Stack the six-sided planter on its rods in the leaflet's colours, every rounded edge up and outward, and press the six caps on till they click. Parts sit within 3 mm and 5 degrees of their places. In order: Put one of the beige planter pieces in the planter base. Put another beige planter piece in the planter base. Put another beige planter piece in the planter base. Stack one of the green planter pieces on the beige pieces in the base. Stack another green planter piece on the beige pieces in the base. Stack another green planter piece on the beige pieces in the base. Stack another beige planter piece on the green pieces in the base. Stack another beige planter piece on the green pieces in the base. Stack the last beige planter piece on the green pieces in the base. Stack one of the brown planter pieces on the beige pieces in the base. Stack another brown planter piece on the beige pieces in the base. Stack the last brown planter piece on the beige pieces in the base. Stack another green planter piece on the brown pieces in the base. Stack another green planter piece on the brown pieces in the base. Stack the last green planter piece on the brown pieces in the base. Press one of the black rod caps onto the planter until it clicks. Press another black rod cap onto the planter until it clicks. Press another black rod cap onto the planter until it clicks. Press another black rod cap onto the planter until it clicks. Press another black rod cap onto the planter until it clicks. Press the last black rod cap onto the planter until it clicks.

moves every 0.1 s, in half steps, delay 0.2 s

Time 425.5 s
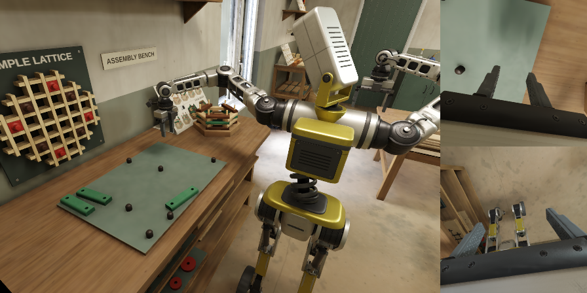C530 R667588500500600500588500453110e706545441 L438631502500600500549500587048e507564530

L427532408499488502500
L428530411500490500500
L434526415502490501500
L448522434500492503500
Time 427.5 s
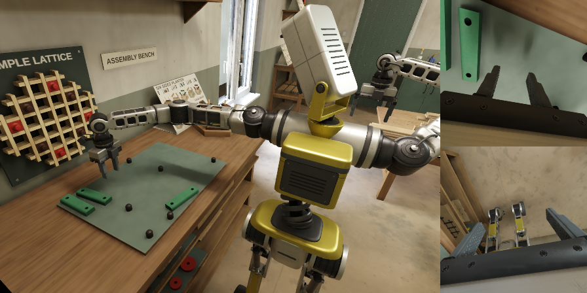C530 R650588468500600500589500453110e691545412 L394642435500600500535500594048e462585466

B465500501
B478500501
hold
hold
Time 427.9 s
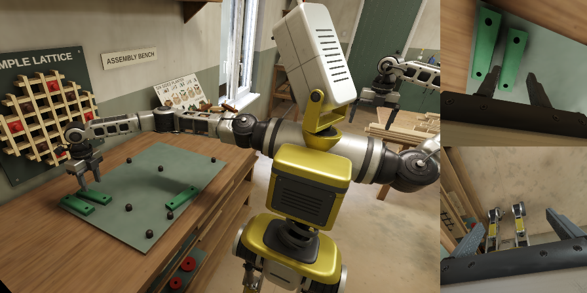C530 R641588452500600500589500454110e681545394 L385643418500600500535500594048e453585448

hold
hold
hold
hold
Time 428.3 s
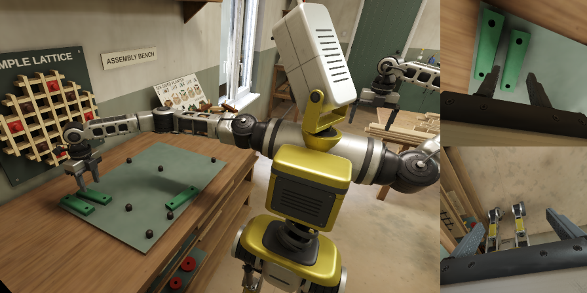C530 R641588452500600500589500454110e681545393 L385642418500600500535500594048e452585446

hold
L500520500
L499540502500502500500
L499548502
L500544500
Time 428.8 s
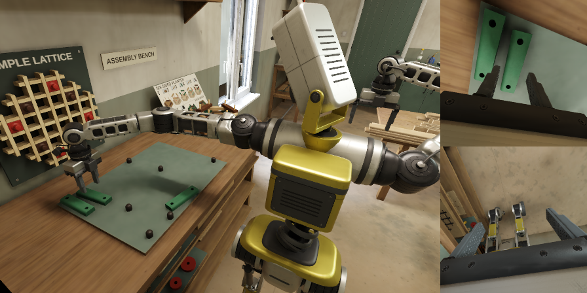C530 R641588452500600500589500454110e680545393 L385644418500600500535500594048e452586446

L500532500
L500522500
L500512500
hold
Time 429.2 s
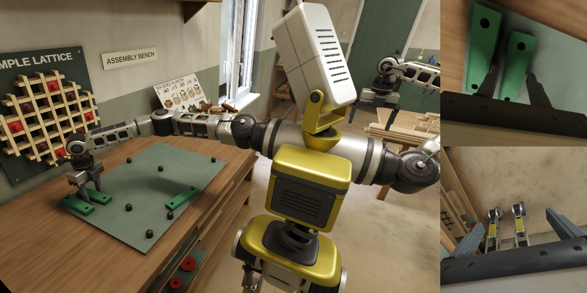C530 R640588451500600500589500454110e680545393 L385653418500600500535500594048e451588444

L500500500
hold
L500500500500500500478
hold
hold
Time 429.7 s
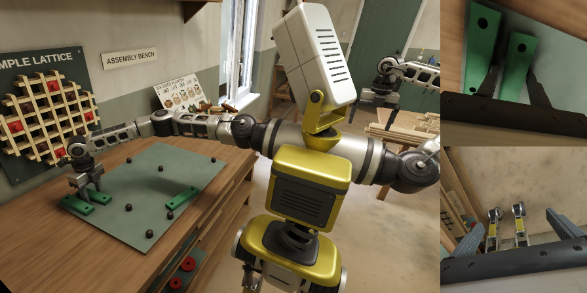C530 R640588452500600500589500454110e680545393 L385655418500600500535500594048e451588444

hold
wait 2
L500470500
L503438505
L521424532
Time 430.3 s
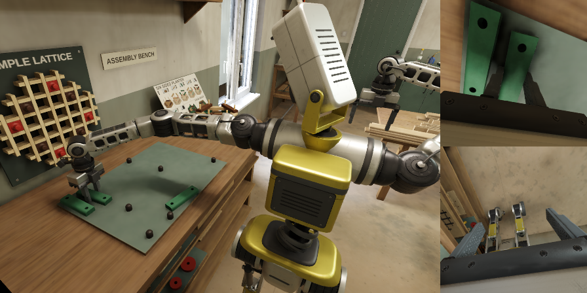C530 R640588452500600500589500454110e680545393 L385654418500600500535500594035e451588444

L538426561500502500500
L554444586500506500500
L565464598498510499500
L569474603498514499500
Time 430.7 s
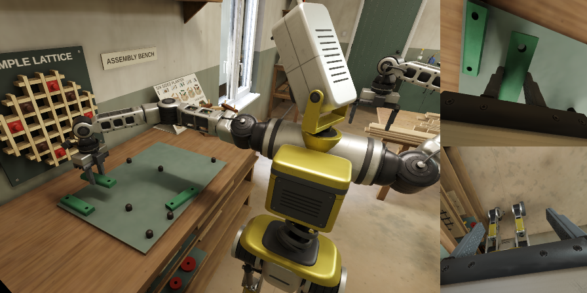C530 R640588452500600500589500454110e680545393 L391639427499600500536500593035e455581454

L569476603498514499500
L569478603500516497500
L568478605500518497500
L568476605500518500500
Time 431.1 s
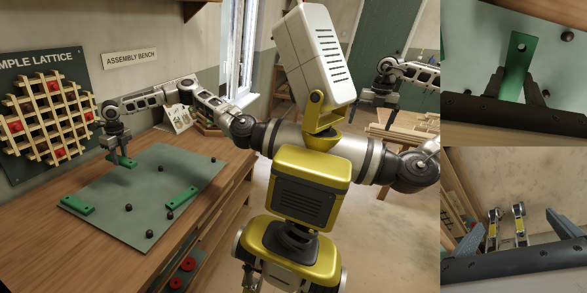C530 R640588452500600500589500454110e680545393 L405633449499600500545501589035e471567473

L569476603500516500500
L567478602501518498500
L566478603501518498500
L567476602498518499500e574496526
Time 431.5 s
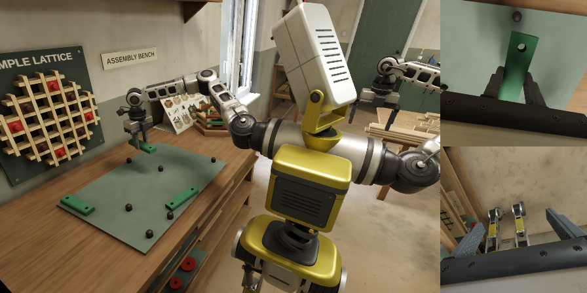C530 R641588452500600500589500454110e680545393 L420628472499600500557501582035e489560484

L567476602500520500500e569500522
L566478603501520498500
L566478603501518498500
L567476602500516500500
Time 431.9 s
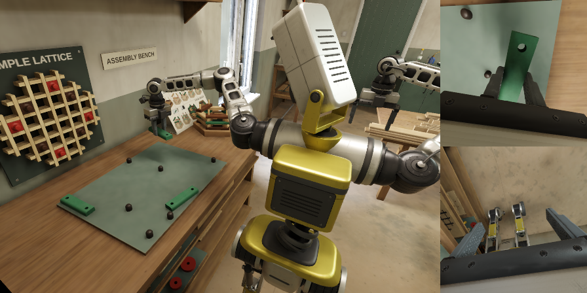C530 R640588452500600500589500454110e680545393 L435623495499600500569501573035e505558490

L569476603500516500500
L567478602501516498500
L564478602501516498500
L564478599500514500500
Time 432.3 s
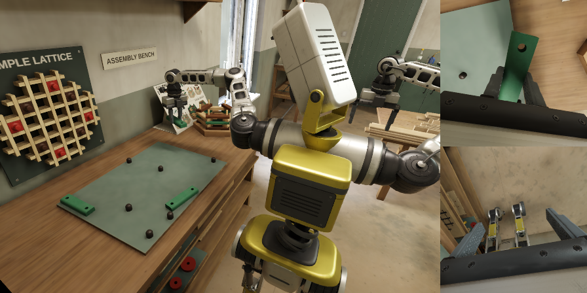C530 R641588452500600500589500454110e680545393 L450618518499600499577501563035e516559491

L560478591500512500500
L548484571503508500500
L531490550503504500500
L516494525501502498500
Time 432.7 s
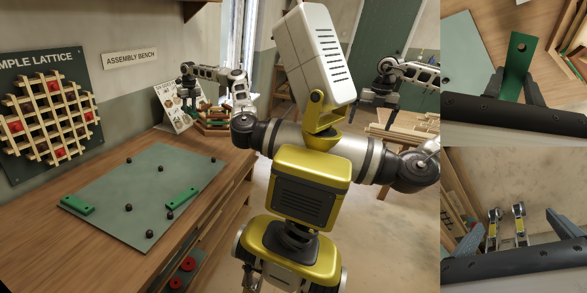C530 R641588452500600500589500454110e680545393 L464613539499600499583501555035e519560492

hold
hold
hold
hold
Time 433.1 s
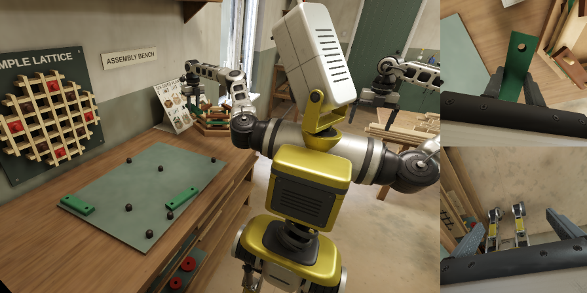C530 R640588452500600500589500454110e680545393 L467612544500600500584500554035e517561492

B505500500
B516500500
L500500503 B531500500
B545500500
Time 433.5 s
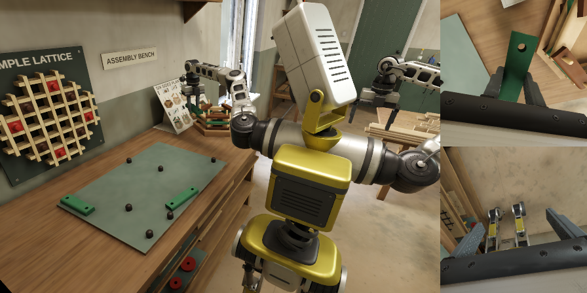C530 R641588452500600500589500454110e681545393 L467612544500600500584500554035e518561493

L502502504 B552500500
B552500500
B545500501
B533500501
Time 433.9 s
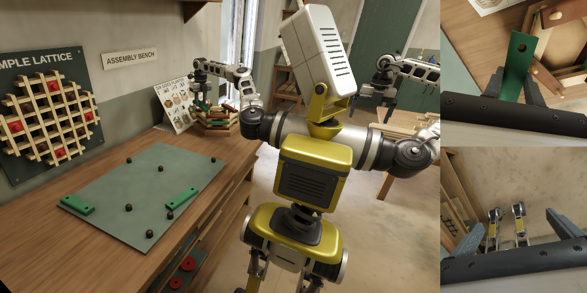C530 R650588471500600500589500454110e689545409 L476612563500600500584500554035e526561508

B516500500
hold
hold
hold
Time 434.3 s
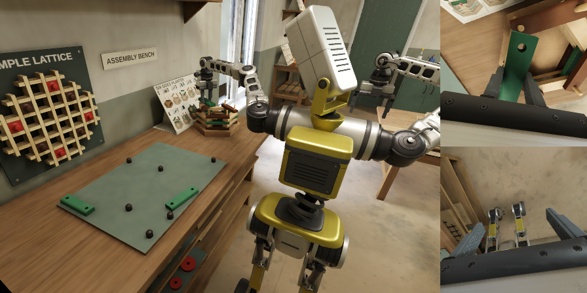C530 R656588482500600499589500454110e696545423 L482612574500600500584501554035e533561522

hold
hold
hold
hold
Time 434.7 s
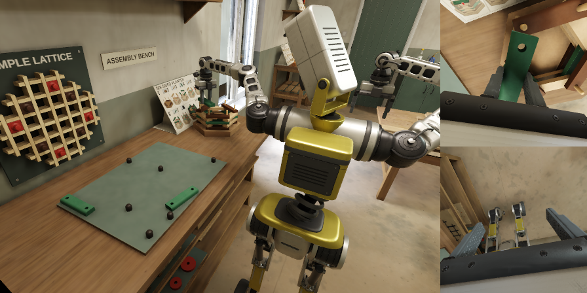C530 R656588481500600500589500454110e696545422 L481612573500600500584500554035e532561521

L499502502
L493510512
L487518523
L486522524
L489520520
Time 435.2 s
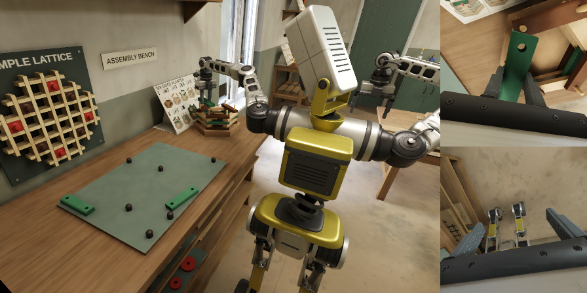C530 R656588481500600500589500454110e696545422 L481613574500600500584500554035e531562522

L494516511
L498516503
L500514500
L502512501
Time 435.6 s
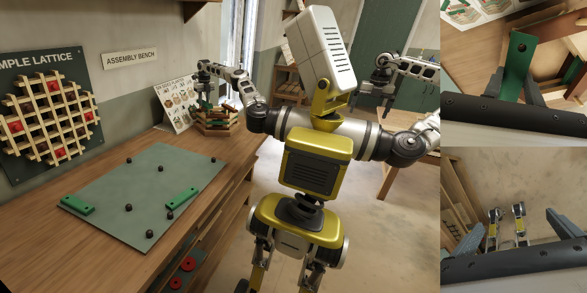C530 R656588481500600500589500454110e696545422 L478617578500600500584500554035e524566522

L502510501
L500510500
L500508500
hold
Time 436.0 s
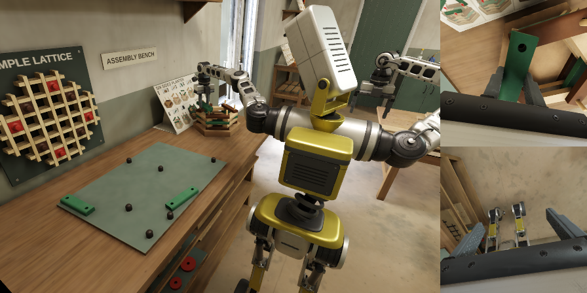C530 R656588481500600500589500454110e696545422 L478620578500600500584500554035e524568522

hold
hold
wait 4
L501514498
L501528498
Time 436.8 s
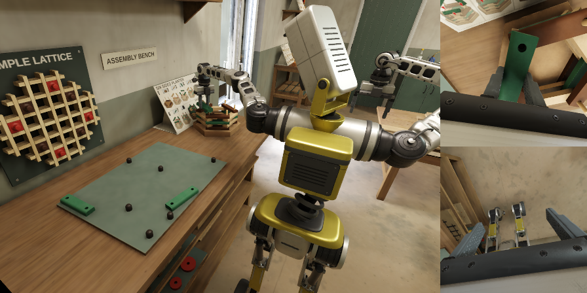C530 R656588481500600500589500454110e696545422 L478621578500600500584500554035e525568522

L500528500
L500520500500500500513
hold
L501502498
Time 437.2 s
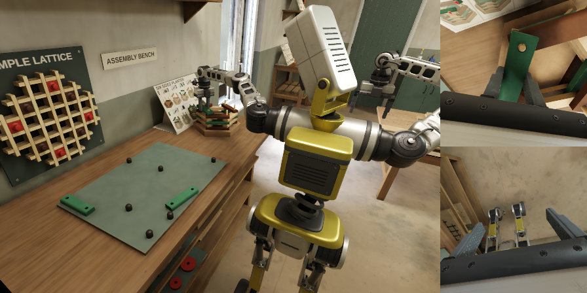C530 R656588481500600500589500454110e696545422 L478625578500600500584500554035e525570523

hold
hold
hold
L500470500
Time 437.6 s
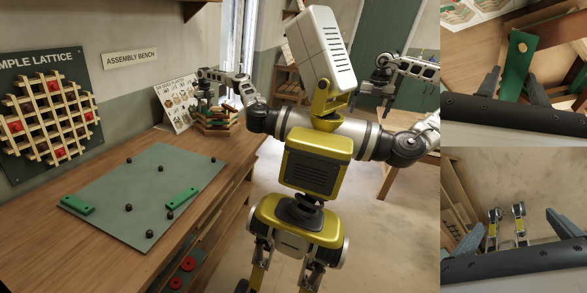C530 R656588481500600500589500454110e696545422 L479627578500600500584500554048e526571523

L499442494
L497440462500494500500
L495454429500486500500
L494474405500478500500
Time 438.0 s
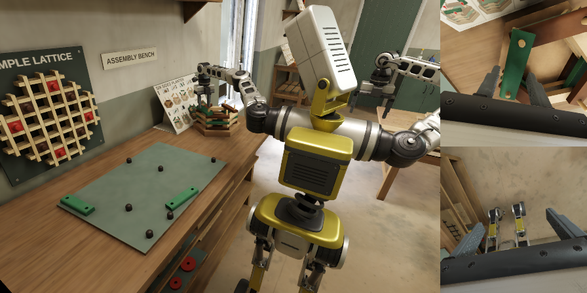C530 R656588481500600500589500454110e696545422 L478619576500600500584500555048e526567522

L490496387500470500500
L488512378497466500500
L486518376497462500500
L485522378498458499500
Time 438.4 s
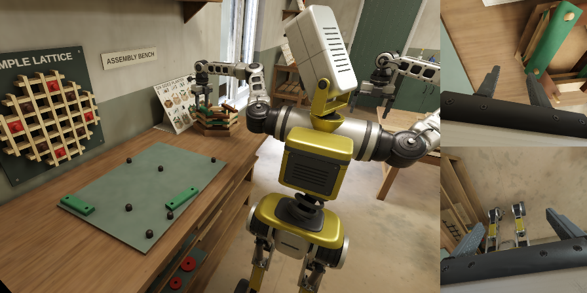C530 R656588481500600500589500454110e696545422 L477615554500600501572499569048e540559521

L485524378498456499500
L486526379497456500500
L483526379499454502500
L483526379499450502500
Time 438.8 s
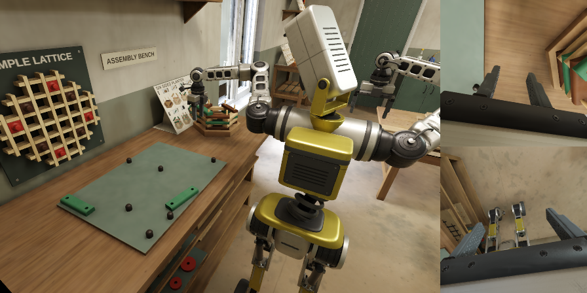C530 R656588481500600500589500454110e696545422 L474619528500600501547499588048e545557520

L483526379498450499500
L483526379498450499500
L485526381498450499500
L485526381497450500500
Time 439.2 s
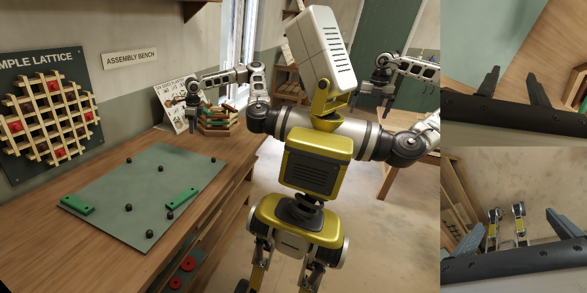C530 R656588481500600500589500454110e696545422 L470625501500600501511499599048e540557520

L485524381497452500500
L485524381500452500500
L488526380500454500500
L491526380499456502500
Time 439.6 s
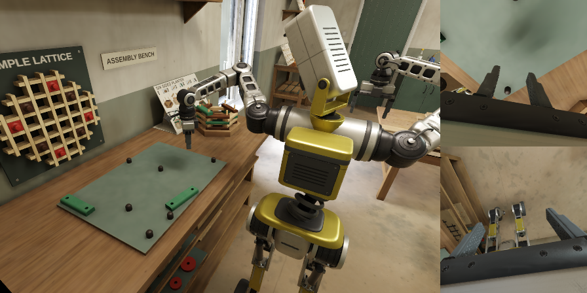C530 R656588481500600500589500454110e696545422 L467630475500600500474500596048e524558520

L495524381497456500500
L501524380498458499500
L502524382500462500500
L505524384500466500500
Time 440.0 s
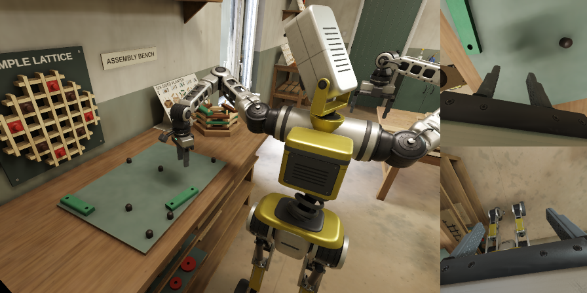C530 R656588481500600500589500454110e696545422 L466636448500600500443500582048e501562512

L506522390498470499500
L507518411497476500500
L504514437499484502500
L502506466
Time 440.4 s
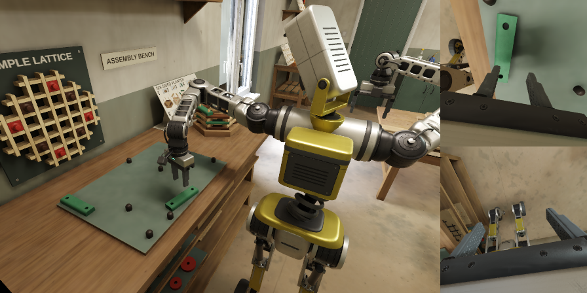C530 R656588481500600500589500454110e696545422 L467641423501600500424500565048e479572496

L502502488
hold
hold
hold
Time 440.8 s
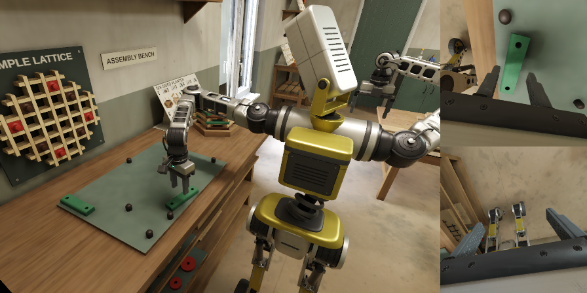C530 R656588481500600500589500454110e696545422 L467642417500600500421500561048e473577488

hold
L500520500
L501540498
L501548498
L500544500
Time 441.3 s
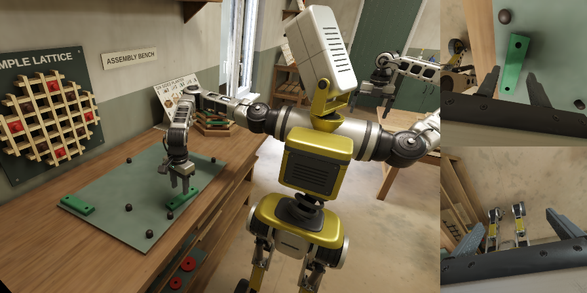C530 R656588481500600500589500454110e696545422 L467644417500600500421500561048e473577488

L500534500
L500522500
L500512500
hold
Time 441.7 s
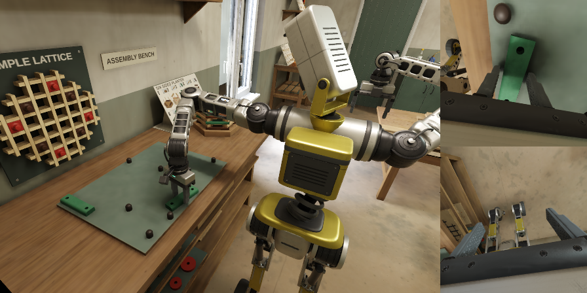C530 R656588481500600500589500454110e696545422 L468653417500600500421500561048e472579486

hold
hold
L500498500500500500478
hold
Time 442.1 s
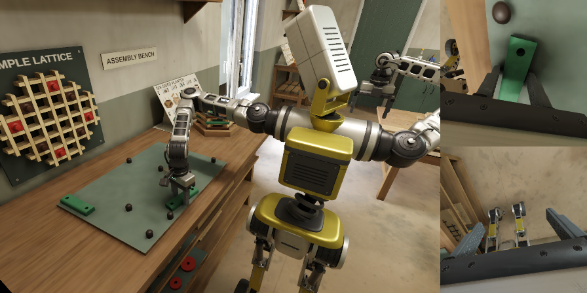C530 R656588481500600500589500454110e696545422 L468655417500600500421500561048e472579486

hold
hold
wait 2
L500470500
L499438507
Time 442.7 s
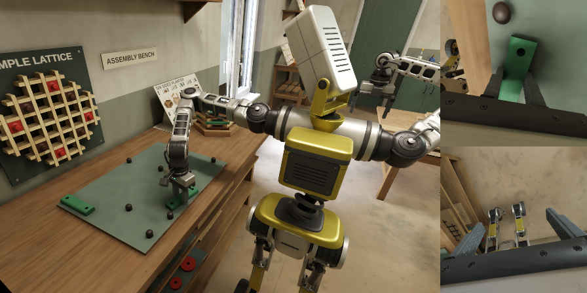C530 R656588481500600500589500454110e696545422 L468655417500600500421500561035e472579486

L501424537
L501426572500498500500
L500442600
L502462614501496498500
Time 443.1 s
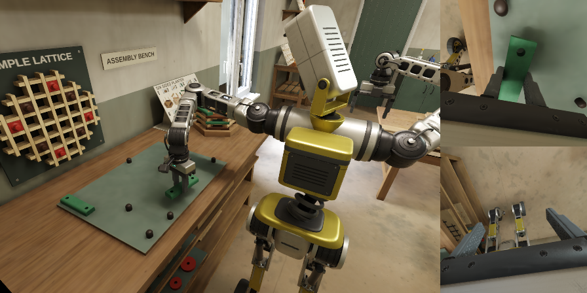C530 R656588481500600500589500454110e696545422 L468642423500600500421500561035e475575491

L502474619501496498500
L501476621501496498500e612472568
L505474622501496498500
L511474621
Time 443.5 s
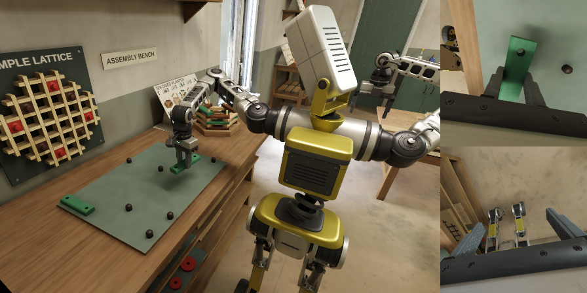C530 R656588481500600500589500454110e696545422 L468633448500600500419500559035e496564509

L521474619500496500500
L532474617500496500500
L546474613503496500500
L552474608503496500500
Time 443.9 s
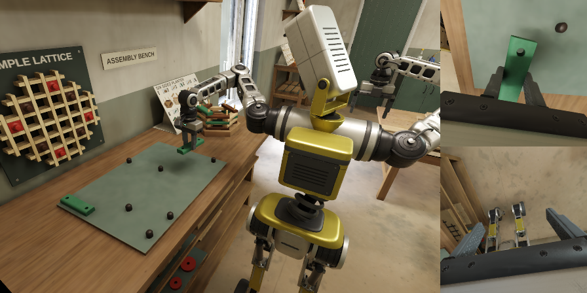C530 R656588481500600500589500454110e696545422 L471628474500600499418501557035e522561520

L556474606501496498500
L559472606501496498500
L561472607501496498500
L561474607500496500500
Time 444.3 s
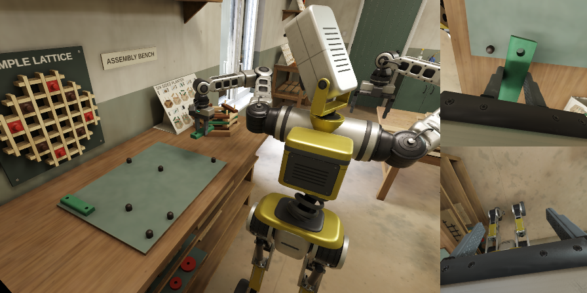C530 R656588481500600500589500454110e696545422 L483622498500600499416500554035e549562521

L559474606500496500500
L559474606503496500500
L556476609503496500500
L552480611501496498500
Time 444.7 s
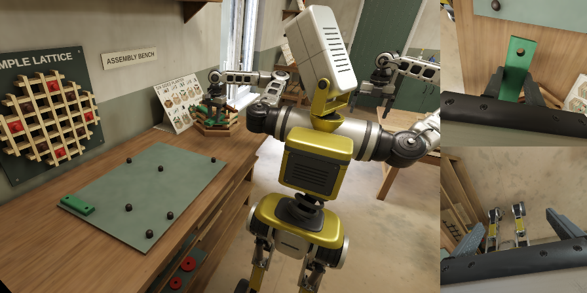C530 R656588481500600500589500454110e696545422 L496616522500600499415500552035e567565516

L548486613501496498500
L546490616503496500500
L542494618503496500500
L536496618503496500500
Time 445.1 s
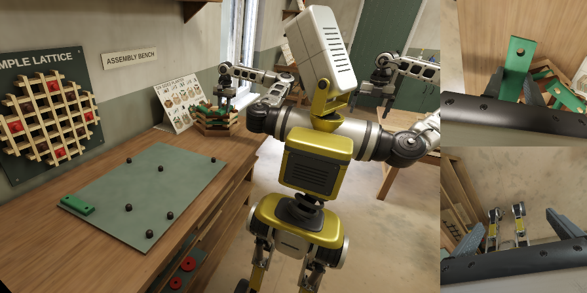C530 R656588481500600500589500454110e696545422 L508613546500600499413500549035e572567514

L532498617503496500500
L530498611504496498500
L523498587504496498500
L514498560
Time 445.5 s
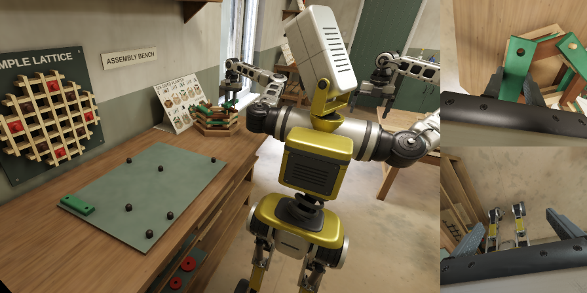C530 R656588481500600500589500454110e696545422 L517612571499600499412500547035e565569518

L505498529
L498498509
hold
L497498500
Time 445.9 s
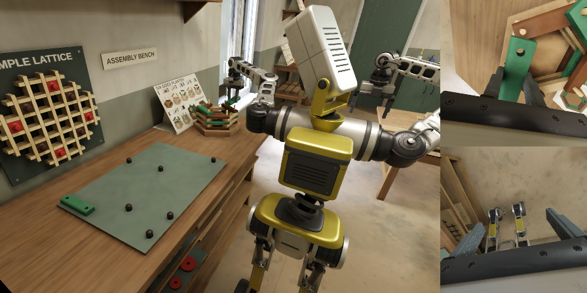C530 R656588481500600500589500454110e696545422 L520612582500600500411500546035e557569521

L496500499
L490510484
L484522469
L487524474
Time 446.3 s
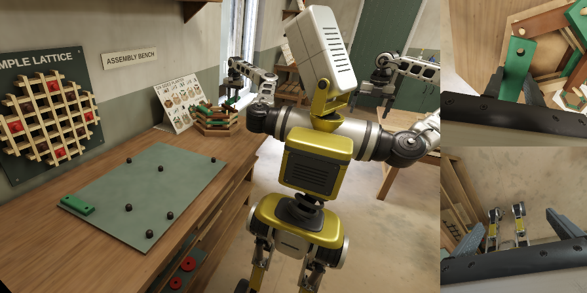C530 R656588481500600500589500454110e696545422 L519612582500600500411500546035e556569521

L493522487
L497520495
L498516499
L500514500
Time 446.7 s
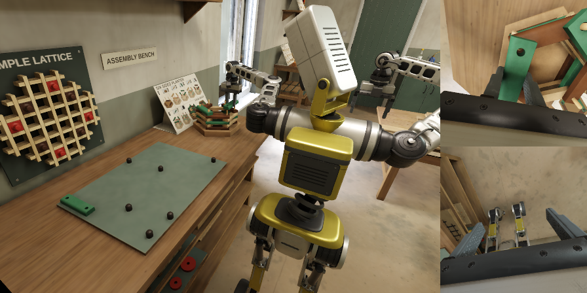C530 R656588481500600500589500454110e696545422 L517618577500600500411500546035e560571520

L500512500
L500508500
hold
hold
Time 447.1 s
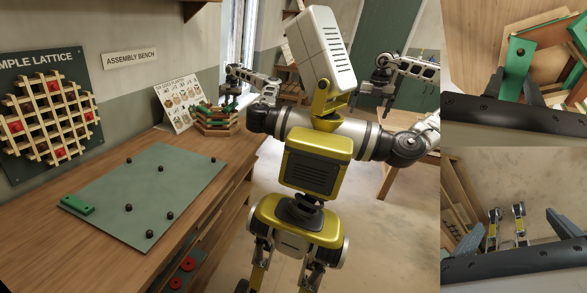C530 R656588481500600500589500454110e696545422 L517620577500600500411500546035e561573520

hold
L500514500
L500528500
L500528500
L500518500500500500513
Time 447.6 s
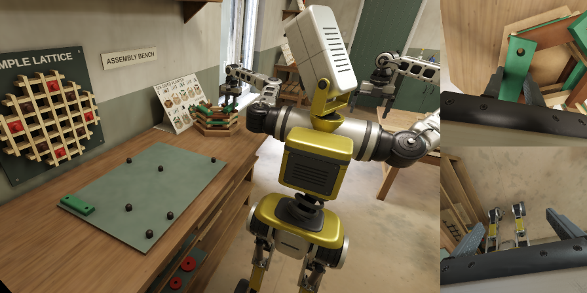C530 R656588481500600500589500454110e696545422 L517622577500600500411500546035e561574520

L500508500
hold
hold
hold
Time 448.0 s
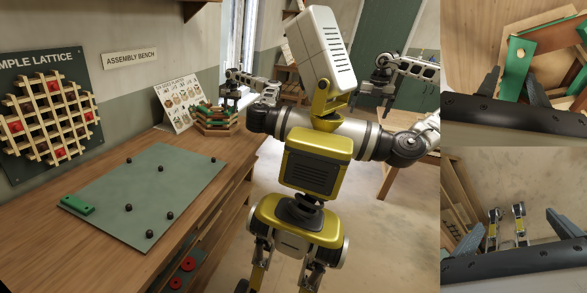C530 R656588481500600500589500454110e696545422 L517626577500600500411500546048e561576520

hold
L500470500
L494442495
L471438469500494500500
L446452439500488500500
L428474420500482500500
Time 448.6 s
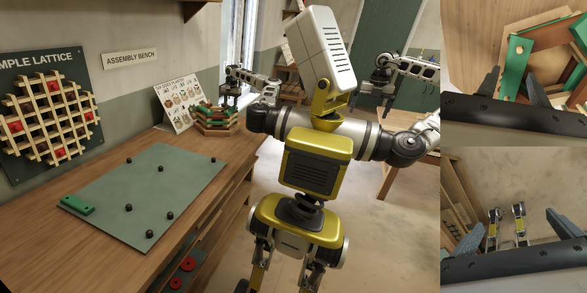C530 R656588481500600500589500454110e696545422 L516620577500600500411500546048e561573520

L420494411498478499500
L418504407498474499500
L418508407499470502500e477496507
L419512410499468502500e468494508
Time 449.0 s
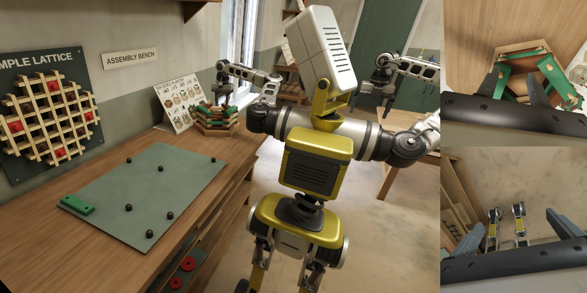C530 R656588481500600500589500454110e696545422 L502613560501600501406500534048e561569519

L417518408499468502500
L417522408500466500500
L419524410500464500500
L420524411497464500500
